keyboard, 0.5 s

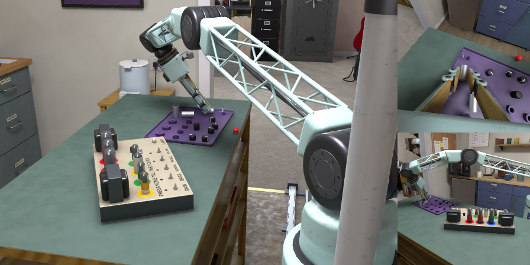R 21 556 1709, 57 82 1, 3 0 -100, 26. Base. Camera 595, 0 37 93, 100 1 0

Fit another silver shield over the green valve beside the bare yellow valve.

> a1 r15 j1 x26
